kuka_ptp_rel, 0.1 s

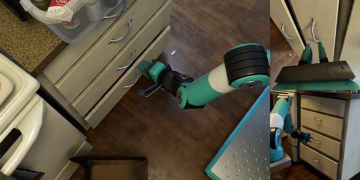R joints -45 62 101 44 -26 -40, 742 178 109, 87 -1 -50, 50 -1 87, 21. Torso joints 314. Camera 457 502 1171, 23 -21 -95, -76 -65 -4

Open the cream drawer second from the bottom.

PTP_REL {A1 1.12, A2 2.23, A3 -3.92, A4 -1.26, A5 0.55, A6 -2.11}
